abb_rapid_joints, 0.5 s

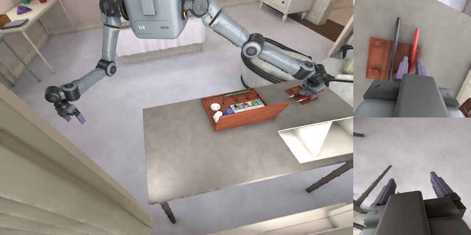R joints 22 13 7 77 41 -105 -51, 519 -439 67, 0 0 -100, 0 -100 0, 94. L joints 9 52 70 23 18 -57 31, 65 939 33, -23 33 -91, 83 56 0, 24. Torso joints 447. Base. Camera 992 375 789, -62 -22 -75, -23 97 -9
T_ROB_R: MoveAbsJ [22.2,13.3,6.7,77.3,41.0,-104.8,-51.4], vmax, fine, tool0;
T_ROB_R: g_MoveTo 94.0;
T_ROB_L: MoveAbsJ [8.6,52.0,69.6,22.7,18.4,-57.2,30.6], vmax, fine, tool0;
T_ROB_L: g_MoveTo 23.9;
Set_torso [447.4];
Set_base [0.0,0.0,0.0];

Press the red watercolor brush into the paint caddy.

T_ROB_L: MoveAbsJ [9.1,53.0,69.1,20.4,17.5,-56.0,31.7], vmax, fine, tool0;
T_ROB_L: g_MoveTo 6.9;
Set_base [0.1,0.1,0.0];
